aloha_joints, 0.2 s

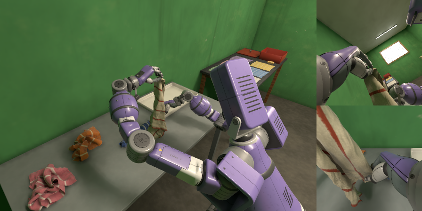R joints 76 32 -24 95 73 -70 38, 596 -74 986, -14 73 -67, 98 18 0, 0, tips 15 37 125, 21 49 125, 4 48 126, -13 47 121. L joints 135 30 -85 60 7 65 104, 557 -8 1292, -12 -88 -47, 7 46 -88, 0, tips 16 -44 122, 22 -57 125, 4 -54 124, -12 -52 122. Torso joints 370. Base. Camera 5 653 1702, 53 -64 -56, -75 -66 5
[2.354, 0.531, -1.478, 1.050, 0.125, 1.140, 1.821, 0.00, 0.016, -0.044, 0.122, 0.022, -0.057, 0.125, 0.004, -0.054, 0.124, -0.012, -0.052, 0.122, 1.335, 0.550, -0.426, 1.657, 1.272, -1.227, 0.661, 0.00, 0.015, 0.037, 0.125, 0.021, 0.049, 0.125, 0.004, 0.048, 0.126, -0.013, 0.047, 0.121, 0.370, 0.000, 0.000, 0.000]

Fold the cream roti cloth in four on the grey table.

[2.358, 0.556, -1.484, 1.084, 0.119, 1.106, 1.827, 0.00, 0.017, -0.053, 0.118, 0.020, -0.049, 0.121, 0.004, -0.053, 0.123, -0.012, -0.052, 0.122, 1.330, 0.562, -0.418, 1.665, 1.275, -1.224, 0.646, 0.00, 0.017, 0.059, 0.117, 0.020, 0.038, 0.121, 0.005, 0.042, 0.122, -0.013, 0.047, 0.121, 0.370, 0.000, 0.000, 0.000]
